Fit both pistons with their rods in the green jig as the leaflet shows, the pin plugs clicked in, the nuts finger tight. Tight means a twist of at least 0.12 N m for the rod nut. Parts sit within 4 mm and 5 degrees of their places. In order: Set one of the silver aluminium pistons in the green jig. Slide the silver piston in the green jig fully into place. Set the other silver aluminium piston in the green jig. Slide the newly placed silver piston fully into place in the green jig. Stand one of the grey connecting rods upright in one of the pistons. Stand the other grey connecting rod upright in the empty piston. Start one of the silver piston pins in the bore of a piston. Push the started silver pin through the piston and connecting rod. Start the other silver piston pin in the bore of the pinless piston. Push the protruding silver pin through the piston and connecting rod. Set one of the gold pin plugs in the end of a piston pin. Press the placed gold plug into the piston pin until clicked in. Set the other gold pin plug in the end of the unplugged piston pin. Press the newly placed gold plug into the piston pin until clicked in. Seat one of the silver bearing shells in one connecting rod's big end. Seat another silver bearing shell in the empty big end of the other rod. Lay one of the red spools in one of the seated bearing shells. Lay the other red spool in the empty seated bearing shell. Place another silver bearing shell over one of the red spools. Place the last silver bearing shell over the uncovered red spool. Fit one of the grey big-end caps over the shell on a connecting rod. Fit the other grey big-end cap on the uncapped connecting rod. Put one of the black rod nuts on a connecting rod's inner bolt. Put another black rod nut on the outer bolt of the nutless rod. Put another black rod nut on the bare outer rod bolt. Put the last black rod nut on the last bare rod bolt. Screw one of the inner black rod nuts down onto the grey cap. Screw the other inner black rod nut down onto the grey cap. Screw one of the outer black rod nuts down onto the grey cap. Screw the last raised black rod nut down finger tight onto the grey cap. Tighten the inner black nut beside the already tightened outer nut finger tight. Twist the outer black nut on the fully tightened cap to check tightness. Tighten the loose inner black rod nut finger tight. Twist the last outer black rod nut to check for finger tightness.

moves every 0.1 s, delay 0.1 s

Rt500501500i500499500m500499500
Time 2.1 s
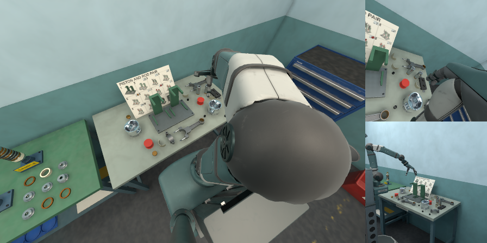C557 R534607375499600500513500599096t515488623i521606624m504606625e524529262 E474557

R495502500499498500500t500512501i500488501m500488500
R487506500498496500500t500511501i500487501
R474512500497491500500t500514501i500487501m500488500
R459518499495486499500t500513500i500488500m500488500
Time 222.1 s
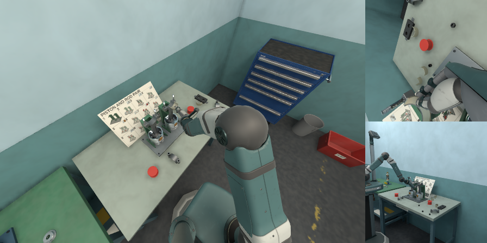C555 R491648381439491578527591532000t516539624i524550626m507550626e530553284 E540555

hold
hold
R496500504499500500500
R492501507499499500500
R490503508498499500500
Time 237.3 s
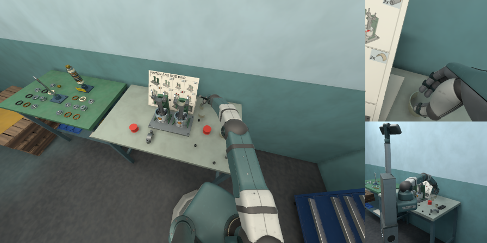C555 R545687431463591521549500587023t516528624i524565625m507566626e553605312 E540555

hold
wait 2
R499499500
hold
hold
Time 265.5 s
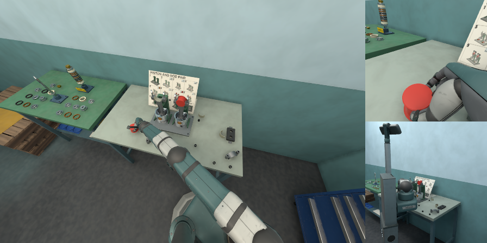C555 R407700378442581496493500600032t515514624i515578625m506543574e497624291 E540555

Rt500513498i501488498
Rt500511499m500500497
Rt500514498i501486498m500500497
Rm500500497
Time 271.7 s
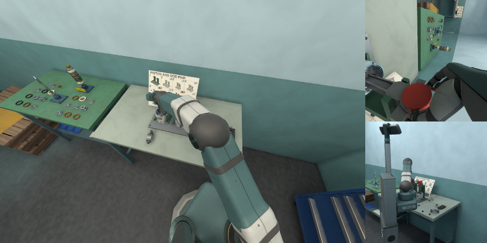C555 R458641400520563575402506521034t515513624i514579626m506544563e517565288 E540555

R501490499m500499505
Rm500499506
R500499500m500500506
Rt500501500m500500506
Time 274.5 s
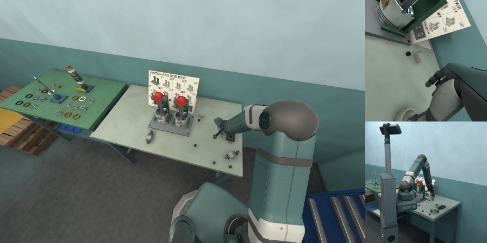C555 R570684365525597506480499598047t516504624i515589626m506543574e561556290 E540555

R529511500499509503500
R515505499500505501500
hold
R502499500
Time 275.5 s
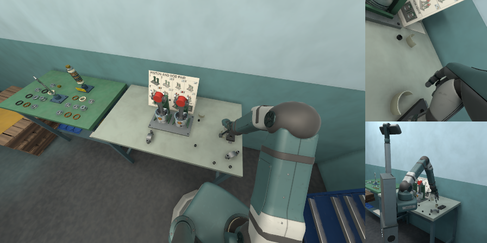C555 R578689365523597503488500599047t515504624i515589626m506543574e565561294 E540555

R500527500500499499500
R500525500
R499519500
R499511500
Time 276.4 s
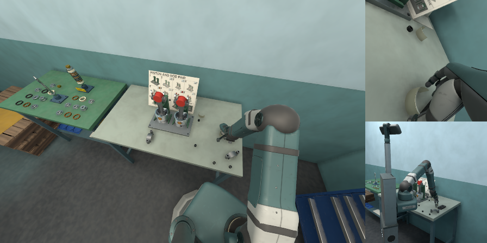C555 R578701365524597503487500599044t516506624i515587626m506543574e566569299 E540555

Rt499504500i500496500
Rt499504500i500496500
Rt500504500i500496500
Rt500504500i500496500
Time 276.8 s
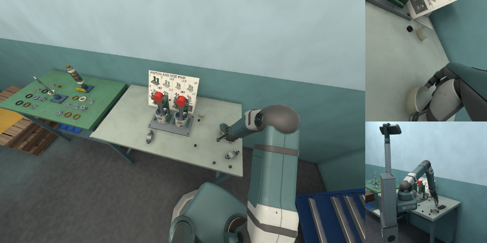C555 R578701365524597503487500599035t515513624i515581626m506543574e566569299 E540555

Rt500503500i500496500
Rt500499500i500500499
Rt500503500i500496500
Rt501507499i501492499m500500497
Rt501511499i501490499
Rm500500497
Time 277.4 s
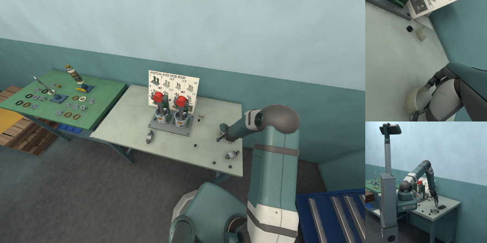C555 R578701365524597503487500599033t515513624i515579625m506543573e566569299 E540555

Rt501512499i501489499m500500497
Rm500500497
Rm500500497
Rm500500497
R500498499
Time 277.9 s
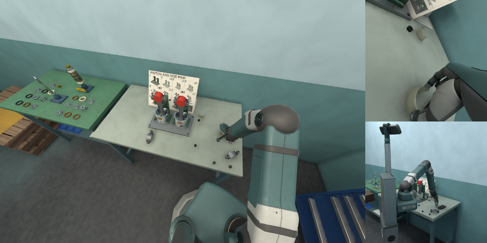C555 R578701365524597503487500599033t515514624i516579625m506544568e566569299 E540555

R500491499m500500497
R500481500
R497468503501502502500
R492458506503504504500m500501498
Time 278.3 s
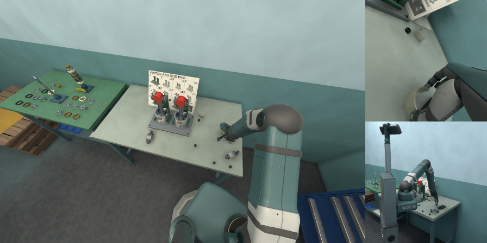C555 R577696364524597503487500599033t515514624i516579625m506544565e565564296 E540555

R483452512507507508500
R475451518509510512500
R470451522511512515500
R468452523512512517500
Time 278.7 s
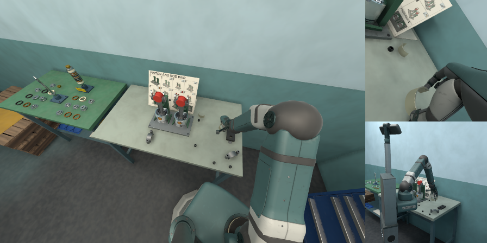C555 R570677371512599511500489599033t515514624i516579625m506545563e560553287 E540555

R468453523512512518500
R467452524511511519500
R467453524511511520500
R467453523511510520500
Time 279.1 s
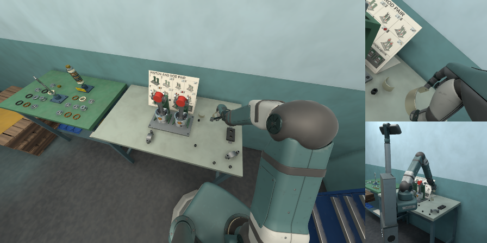C555 R556657381490596527520476595033t515514624i516579625m506545563e555547281 E540555

R467453523511509521500
R468454523510509522500
R467454524510508523500
R468455523509507523500
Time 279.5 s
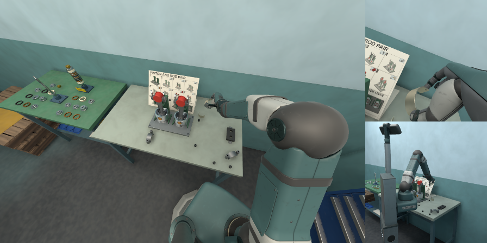C555 R542638391467584543541472587033t515514624i516579625m506545563e552544277 E540555

R469457522508506522500
R472460520508505521500
R478470515506504516500
R485480510504502511500
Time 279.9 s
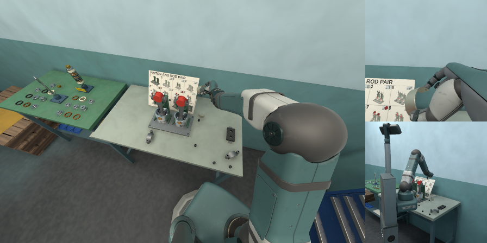C555 R529620400448566555556477580033t515514624i516579625m506545563e549543276 E540555

R492490505502501506500
hold
hold
hold
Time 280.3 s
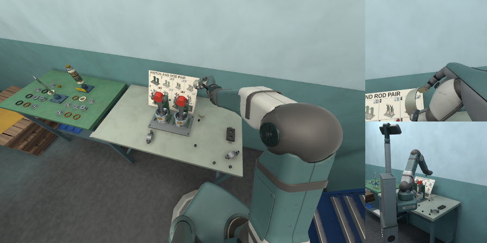C555 R526616402444560557558480579033t515514624i516579625m506545563e548544276 E540555

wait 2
B500500496
B500500488
B500500478
R502500500 B500500468
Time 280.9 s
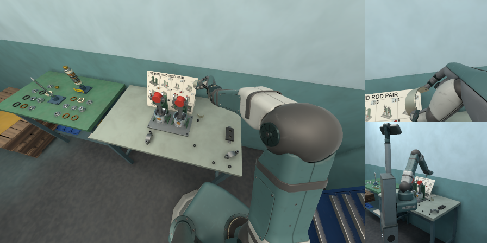C555 R526616402444560557558479579033t515514624i516579625m506545563e548544276 E540555

B500500459
B500500450
R501499500 B500500443
B500500437
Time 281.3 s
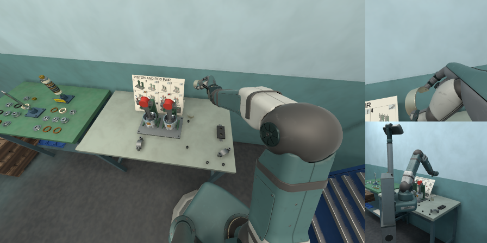C555 R527616402445560557558479579033t515514624i516579625m506545563e548544276 E540555

B500500431
R501500500 B500500425
B500500420
B500500417
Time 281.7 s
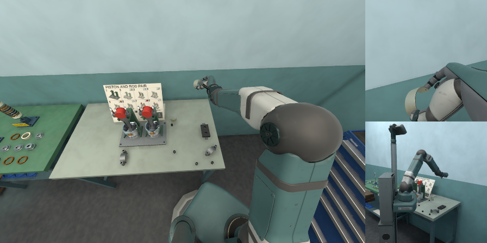C555 R527616402445560557559479578033t515514624i516579625m506545563e548544276 E540555

R501499499 B500500415
B500500413
R501500499500500500500 B500500412
R501500500 B500500413
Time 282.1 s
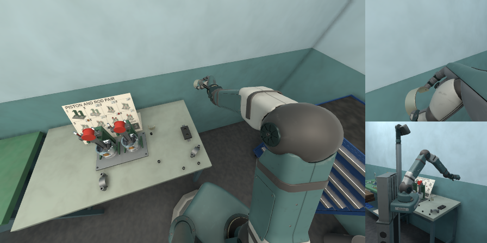C555 R527616402445560557559479578033t515514624i516579625m506545563e548544276 E540555

B500500415
B500500418
B500500422
B500500426
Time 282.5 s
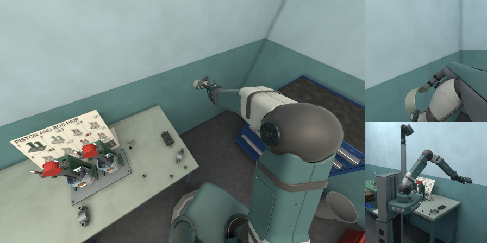C555 R527616402445561557559479578033t515514624i516579625m506545563e548544276 E540555

B500500432
B500500438
B500500446
R499500499 B500500453
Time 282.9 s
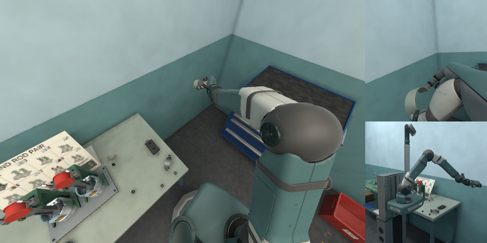C555 R527616402445561557559479578033t515514624i516579625m506545563e548544276 E540555

B500500462
R499499500 B500500471
B500500480
B500500490
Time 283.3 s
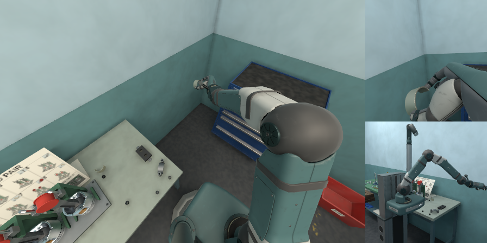C555 R526616402444560557558480579033t515514624i516579625m506545563e548544276 E540555

R499500499 B499500497
B495500501
B488500501
B482500500
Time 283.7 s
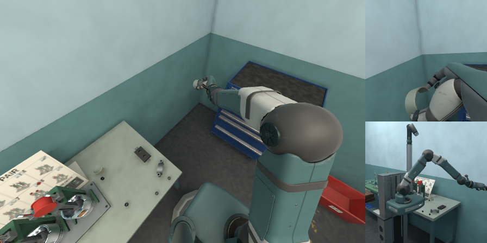C555 R526617402444560557558480579033t515514624i516579625m506545563e548544276 E540555

B476500500
B471500500
B465500500
B460500500
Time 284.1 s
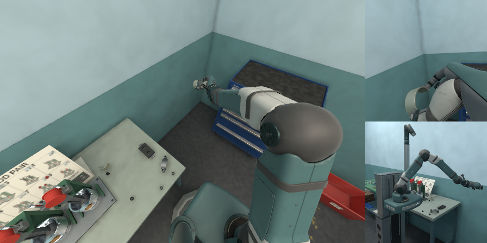C555 R526617402444560557558480579033t515514624i516579625m506545563e548544276 E540555

B454500500
B450500500
B445500500
B441500500
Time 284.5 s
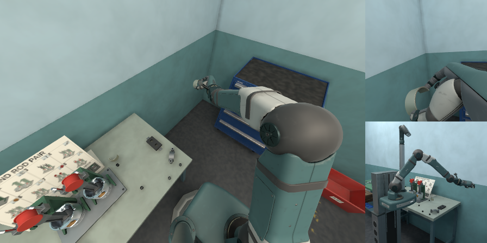C555 R526617402444560557558480579033t515514624i516579625m506545563e548544276 E540555

B437500500
B434500499
Rt502511499i500490499 B431500499
B428500500
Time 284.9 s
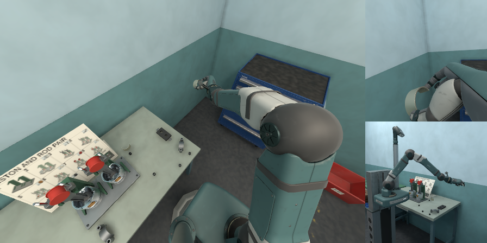C555 R526616402444560557558480579033t515514624i515579625m506545563e548544276 E540555

B425500500
B424500500
B423500500
B421500500
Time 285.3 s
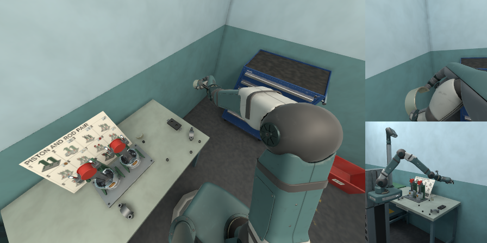C555 R526616402444560557558480579033t516514624i515579625m506545563e548544276 E540555

B421500500
B421500500
B422500500
B422500499
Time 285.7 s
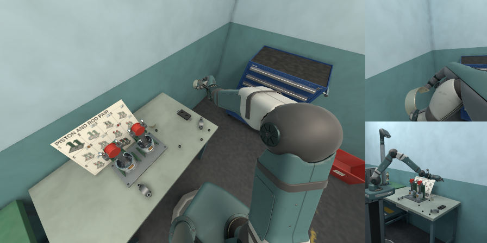C555 R526616402444560557558480579033t516514624i515579625m506545563e548544276 E540555

B424500499
B426500500
Rt500511499 B428500500
B431500500
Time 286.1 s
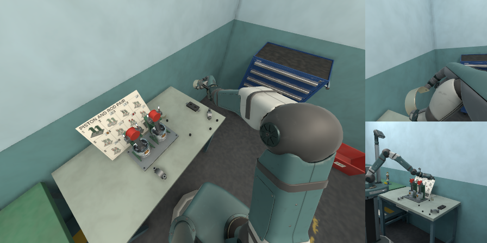C555 R526616402444560557558479579033t516514624i515579625m506545563e548544276 E540555

B434500500
B438500500
B441500500
B445500499
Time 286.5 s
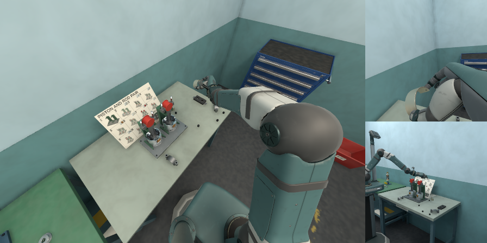C555 R526616402444560557558479579033t516514624i515579625m506545563e548544276 E540555

B450500500
B455500500
B460500500
B466500500
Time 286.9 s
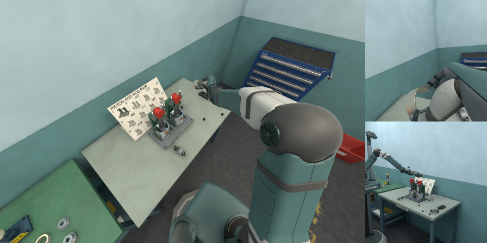C555 R526616402444560557558479579033t516514624i515579625m506545563e548544276 E540555

B471500500
B477500500
Rt499511499i501489499 B482500500
B489500500
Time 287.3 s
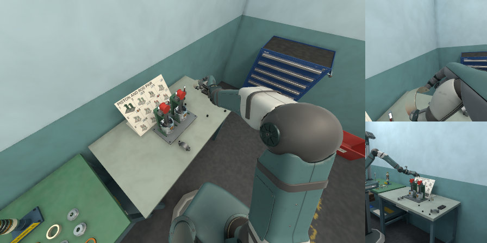C555 R526616402444560557558479579033t515514624i515579625m506545563e548544276 E540555

B494500500
hold
hold
hold
